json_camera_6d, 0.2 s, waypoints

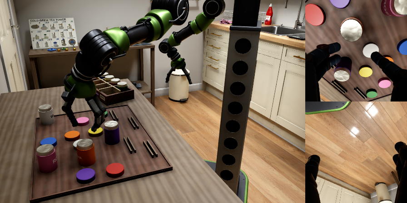R 162 -128 1675, 8 85 52, -93 -12 34, 126, tips 0 -75 146, 12 74 147, -12 74 147. L -198 65 793, 2 92 39, -95 -10 30, 52, tips 0 35 145, 12 -35 146, -12 -34 146. Base. Camera 1308, 0 -92 -39
{"right": {"position": [0.162, -0.128, 1.675], "rotation": [-0.351, 0.507, -0.787, -0.933, -0.121, 0.339], "gripper": 0.126, "thumb": [0.000, -0.075, 0.146], "index": [0.012, 0.074, 0.147], "middle": [-0.012, 0.074, 0.147]}, "left": {"position": [-0.198, 0.065, 0.793], "rotation": [-0.312, 0.377, -0.872, -0.950, -0.102, 0.296], "gripper": 0.052, "thumb": [0.000, 0.035, 0.145], "index": [0.012, -0.035, 0.146], "middle": [-0.012, -0.034, 0.146]}, "base": [0.000, 0.000, 0.000]}

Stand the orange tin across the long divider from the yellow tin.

{"right": {"position": [0.162, -0.128, 1.674], "rotation": [-0.351, 0.507, -0.787, -0.933, -0.121, 0.339], "gripper": 0.126, "thumb": [0.000, -0.075, 0.146], "index": [0.012, 0.074, 0.147], "middle": [-0.012, 0.074, 0.147]}, "left": {"position": [-0.197, 0.085, 0.765], "rotation": [-0.256, 0.376, -0.890, -0.966, -0.080, 0.244], "gripper": 0.053, "thumb": [0.000, 0.035, 0.145], "index": [0.012, -0.035, 0.147], "middle": [-0.012, -0.035, 0.146]}, "base": [0.000, 0.000, 0.000]}
